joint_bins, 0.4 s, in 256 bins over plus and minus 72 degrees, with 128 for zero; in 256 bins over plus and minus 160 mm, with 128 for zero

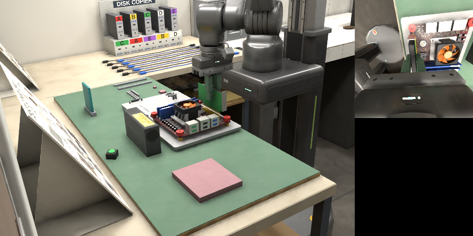R joints -36 34 112 0 35 -54, 390 160 99, 0 0 -100, 100 0 0, 14. Torso joints 483. Base. Camera 966 997 483, -43 -80 -41, -87 50 -6

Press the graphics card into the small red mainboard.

128 129 128 128 127 128 1 128 128 128 128
